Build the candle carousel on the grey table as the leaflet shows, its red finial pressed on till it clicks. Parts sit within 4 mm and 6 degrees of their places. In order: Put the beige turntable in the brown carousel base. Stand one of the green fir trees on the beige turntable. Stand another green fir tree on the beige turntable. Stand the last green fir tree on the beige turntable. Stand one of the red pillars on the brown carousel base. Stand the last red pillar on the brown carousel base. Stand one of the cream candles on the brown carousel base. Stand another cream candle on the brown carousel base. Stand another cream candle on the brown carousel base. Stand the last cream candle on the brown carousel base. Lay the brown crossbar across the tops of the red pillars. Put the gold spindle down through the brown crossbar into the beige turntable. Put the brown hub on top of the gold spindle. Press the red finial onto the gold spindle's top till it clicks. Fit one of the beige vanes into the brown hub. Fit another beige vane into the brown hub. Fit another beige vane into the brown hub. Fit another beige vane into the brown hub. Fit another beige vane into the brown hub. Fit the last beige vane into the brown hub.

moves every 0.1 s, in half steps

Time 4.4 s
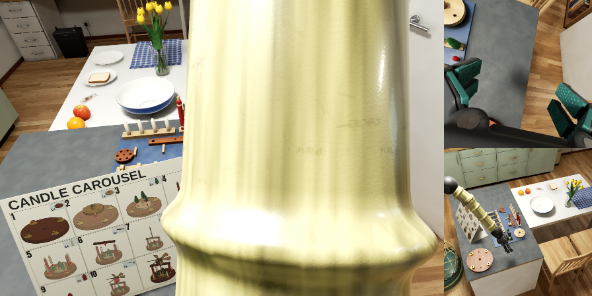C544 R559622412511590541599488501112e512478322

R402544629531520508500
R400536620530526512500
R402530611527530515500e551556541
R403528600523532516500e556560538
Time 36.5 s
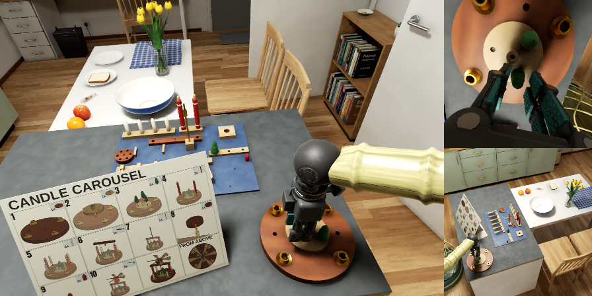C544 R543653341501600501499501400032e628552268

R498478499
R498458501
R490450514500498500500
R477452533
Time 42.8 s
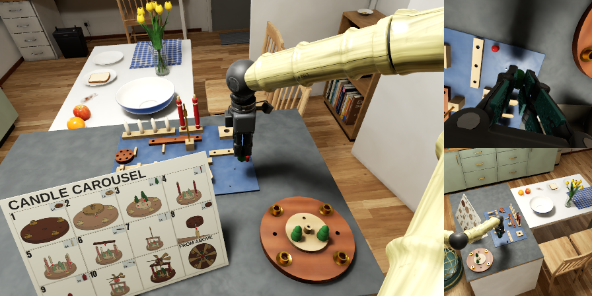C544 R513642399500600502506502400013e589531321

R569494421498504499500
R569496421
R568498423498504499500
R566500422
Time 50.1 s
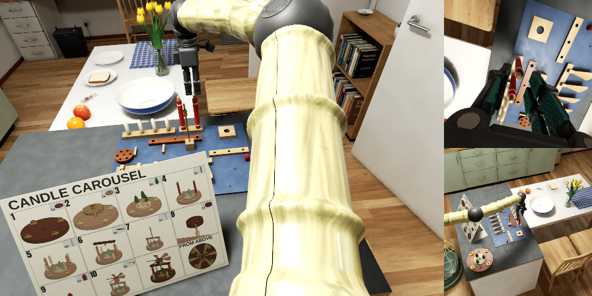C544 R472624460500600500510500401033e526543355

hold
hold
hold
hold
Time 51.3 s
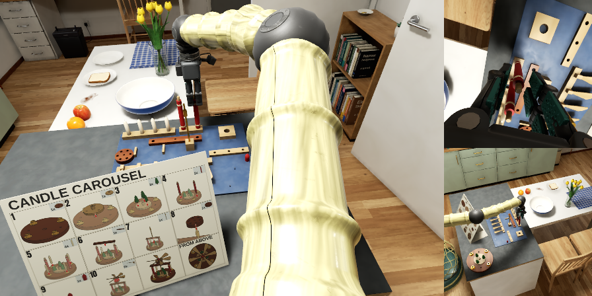C544 R472636459500600500510500401033e526549356

R500528500
R500524500
R498512499
R498502499
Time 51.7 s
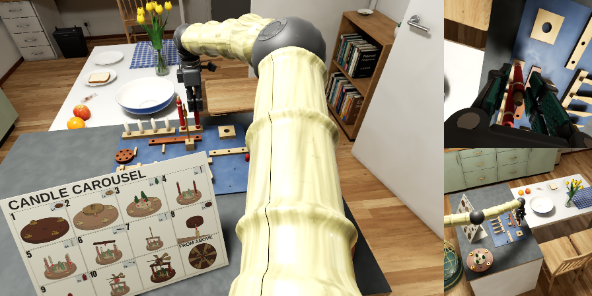C544 R472641459500600500510500401033e525552356

hold
R501498498500500500477
hold
R500500500
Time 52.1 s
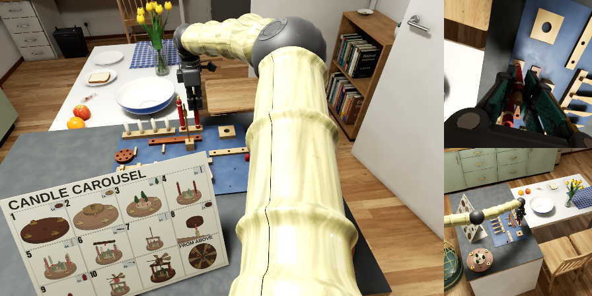C544 R472641459500600500510500401014e526552356

hold
hold
R498500499500500500496
R498500499500500500505
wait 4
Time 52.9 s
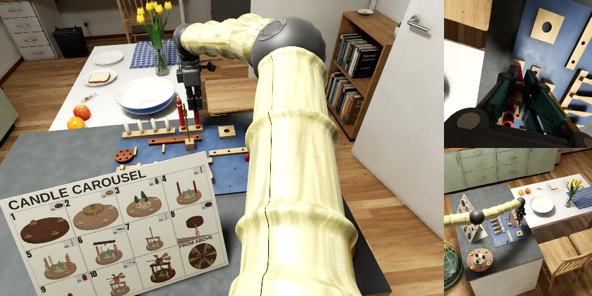C544 R472641459500600500510500401014e525552356

R500480500
R501460498
R509448490e517460490
R521452475
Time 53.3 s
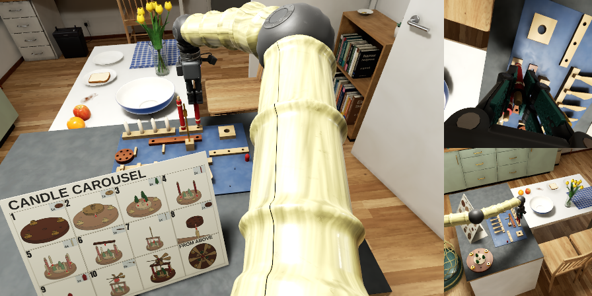C544 R474633458500600501510501401014e527547355

R539460454
R557470434500502500500
R568474425
R571478421498502501500
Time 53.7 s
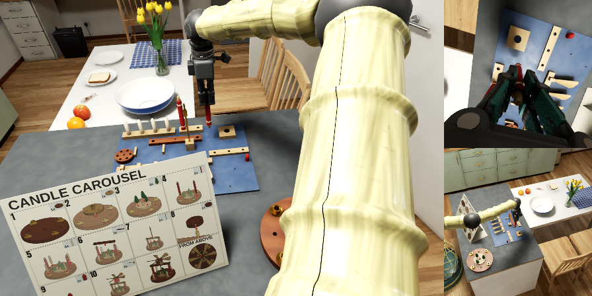C544 R486626444500600502510502400013e546535348

R569484419
R569488419498504499500
R569488421
R569488421498502499500
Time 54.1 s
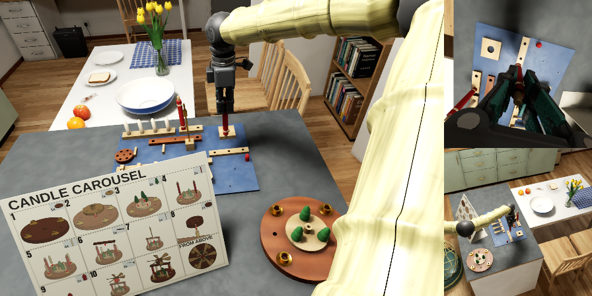C544 R501624426500600502507502400013e567528336

R571490420496502499500
R571492420e579482436
R571494420498502499500
R569494419
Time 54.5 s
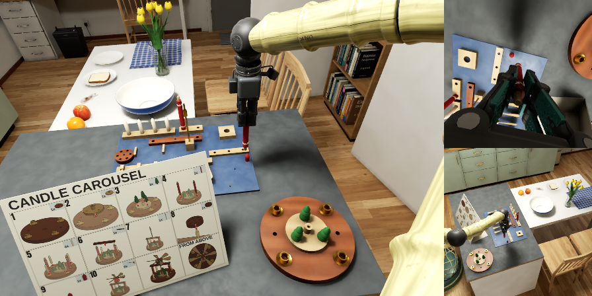C544 R516622409500600502506502400013e585524322

R569496419498504499500
R569498421
R571500421
R571500420498502499500
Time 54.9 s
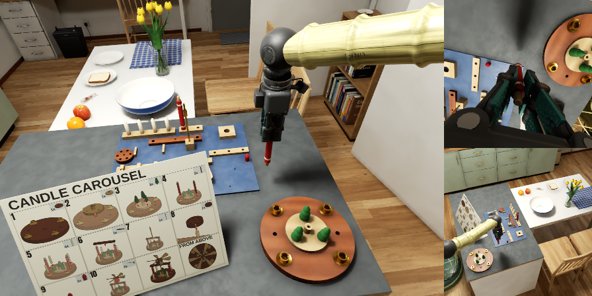C544 R532622392500600501504501400013e602526305

R569500419
R569502419499502498500
R569504419499504498500
R571506421
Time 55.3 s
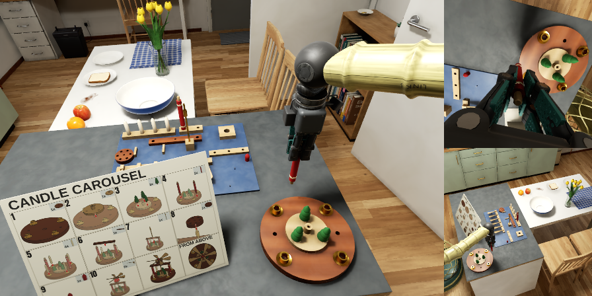C544 R547623374500600502502502400013e617533284

R571510421498502499500
R569512421
R566516424498502499500
R563520428
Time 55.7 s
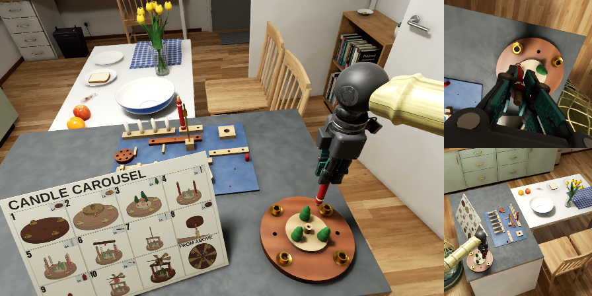C544 R561626357499600502501502400013e630552262

R557526434499502498500
R550532443
R536534460
R520532478
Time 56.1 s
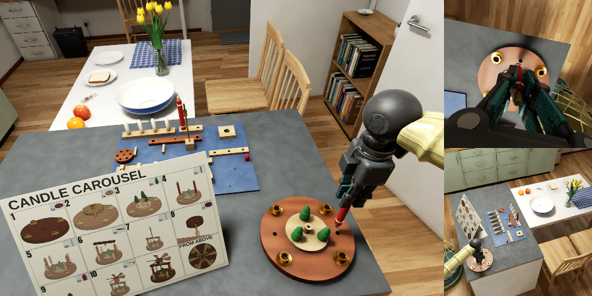C544 R571632347500600502500502400013e634575244

R508520492
hold
hold
hold
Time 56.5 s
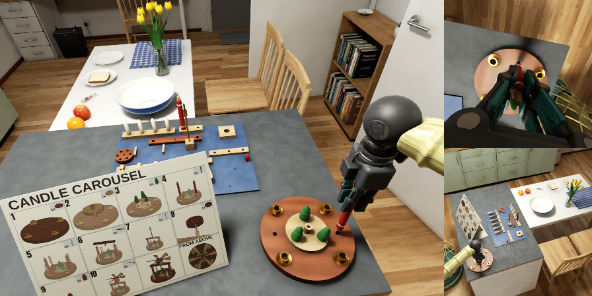C544 R571634346500600501500501400013e634577243

hold
R501502498
R501506498
R501508498
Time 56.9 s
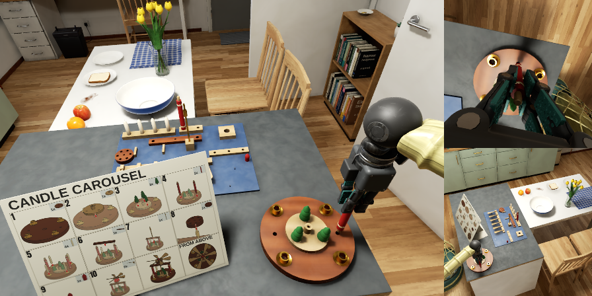C544 R572635346500600501500501400013e634578243

R500508500
R498508499
R498508499
R498508499
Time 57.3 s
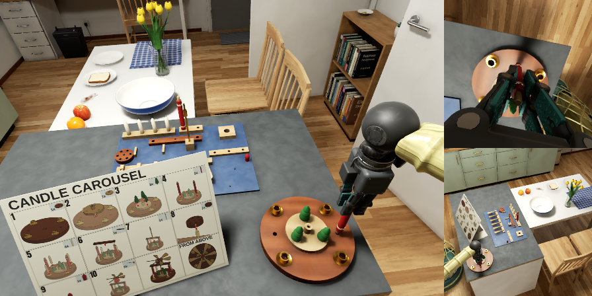C544 R572637346500600501500501400013e634578242

R500508500
R498508499
R498508499
R498508499
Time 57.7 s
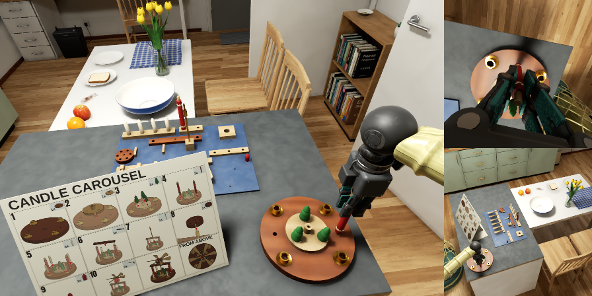C544 R572639346500600501500501400013e634578243

R498508499
R498508499
R500508500
R500508500
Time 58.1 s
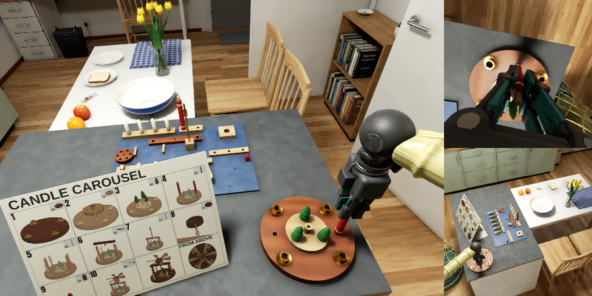C544 R572641346500600501500501400013e634577243

R498504499
R498500499502502501500
hold
hold
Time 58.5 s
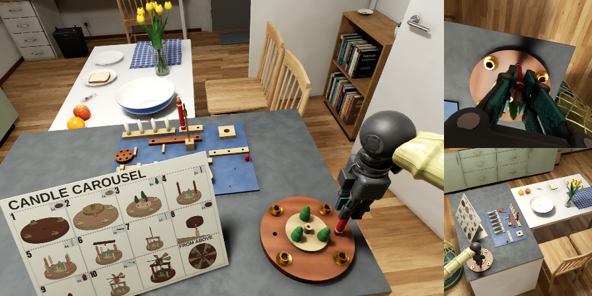C544 R572642346500600502499502400013e634578242

R498500499500500500519
hold
hold
hold
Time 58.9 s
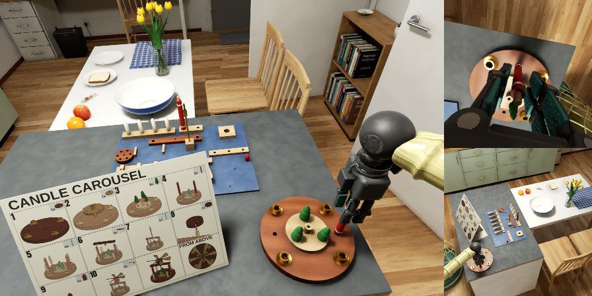C544 R572642346500600502499502400033e634578242

hold
hold
R498478499
R498456499
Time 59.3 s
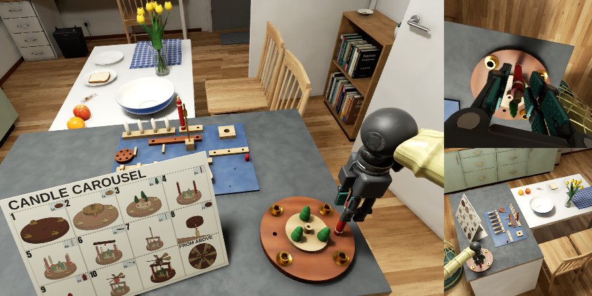C544 R572639346500600502499502400033e634578242

R498446499
R496442501
R487438511500498500500
R472436526
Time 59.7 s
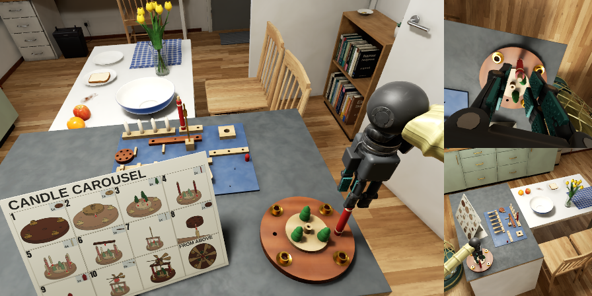C544 R570626347500600502500502400033e634576243

R455446544
R439458556498498499500
R431470564
R424474569
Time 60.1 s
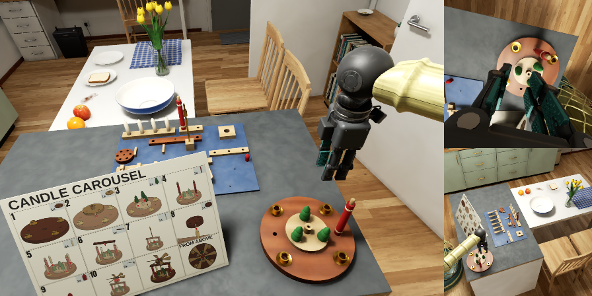C544 R557617360500600501501501400033e630550261

R423478573500498500500e449404598
R422482575e440418600
R422486576
R423488579501498502500
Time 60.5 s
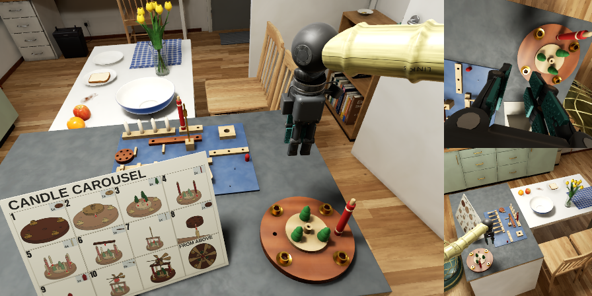C544 R540613377501600500502500400033e616530284

R421490578
R420490576502498501500
R417492577502498501500
R419496578502498501500
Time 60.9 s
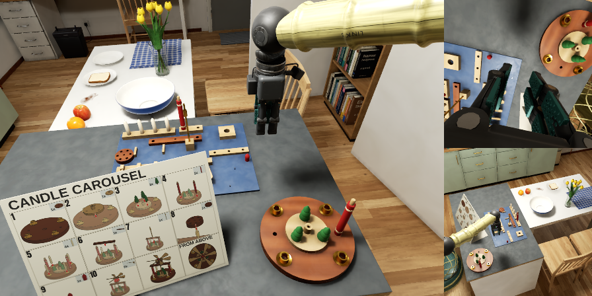C544 R523611394500600500504500400033e600520304

R421498578502498501500
R421498578502498501500
R421498578502496501500
R421500578
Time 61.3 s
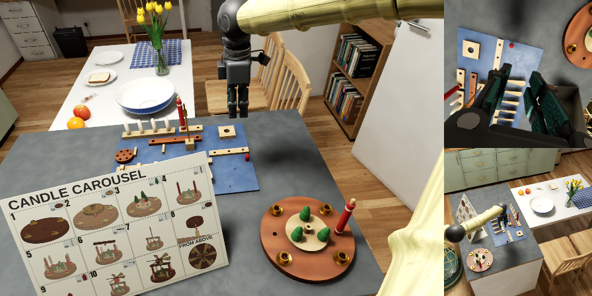C544 R506611411500600500506500400033e581517321

R419502578502498501500
R419504578
R421506578502498501500
R421508578
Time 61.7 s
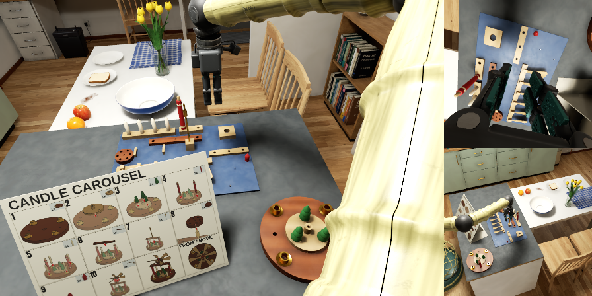C544 R488611428500600500507500400033e562520336

R421512578502498501500
R424514577502498501500
R423516579502496501500
R424520577
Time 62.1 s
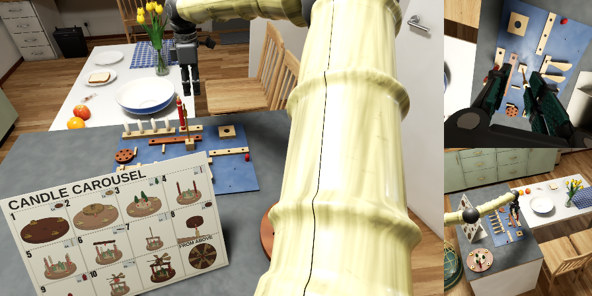C544 R471614445500600499510499400033e540528347

R427528572
R438536562502498501500
R457538546
R476536529
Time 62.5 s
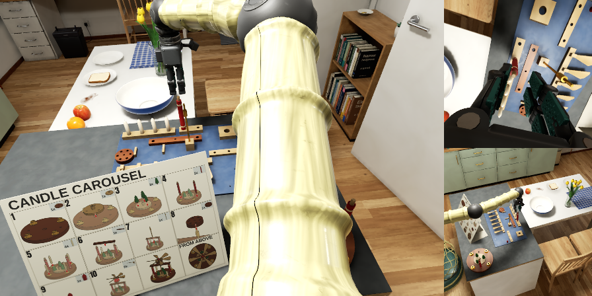C544 R459622457500600499511499401033e520540355

R493524513
R501510504
hold
hold
hold
